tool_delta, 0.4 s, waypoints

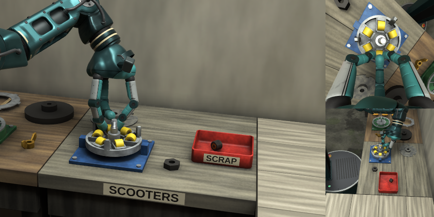R -89 441 1024, -1 95 -32, -100 2 8, 14, tips 0 -18 153, 13 7 153, 12 -7 130. Base. Camera 489, 2 37 93, 100 -5 0

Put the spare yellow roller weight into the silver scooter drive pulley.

R500500500500500500497t500493500i506504500m500500500 B500500500
